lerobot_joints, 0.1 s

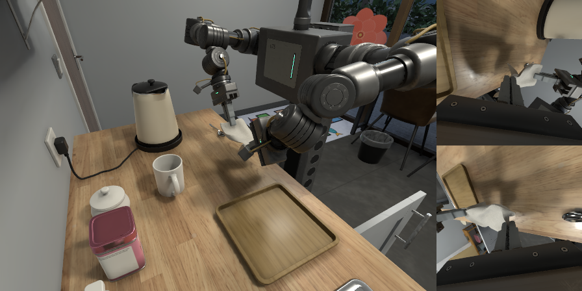R joints 102 -6 -90 84 -58 12 3, 478 190 115, -3 52 -85, 4 -85 -52, 3. L joints -55 120 42 94 -38 56 137, 507 351 114, -5 -74 -67, -5 -67 74, 2. Torso joints 698. Camera 821 780 463, -37 -75 -54, -89 45 -1
{"right_j1.pos": 102.2, "right_j2.pos": -5.7, "right_j3.pos": -90.5, "right_j4.pos": 83.5, "right_j5.pos": -57.5, "right_j6.pos": 12.3, "right_j7.pos": 3.4, "right_grip.pos": 3, "left_j1.pos": -54.8, "left_j2.pos": 120.2, "left_j3.pos": 42.0, "left_j4.pos": 93.8, "left_j5.pos": -37.7, "left_j6.pos": 55.9, "left_j7.pos": 136.9, "left_grip.pos": 2, "t1.pos": 697.9}

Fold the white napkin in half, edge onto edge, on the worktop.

{"right_j1.pos": 102.2, "right_j2.pos": -5.7, "right_j3.pos": -90.5, "right_j4.pos": 83.5, "right_j5.pos": -57.5, "right_j6.pos": 12.3, "right_j7.pos": 3.4, "right_grip.pos": 0, "left_j1.pos": -54.8, "left_j2.pos": 119.9, "left_j3.pos": 42.2, "left_j4.pos": 94.0, "left_j5.pos": -37.7, "left_j6.pos": 55.5, "left_j7.pos": 137.3, "left_grip.pos": 0, "t1.pos": 697.9}
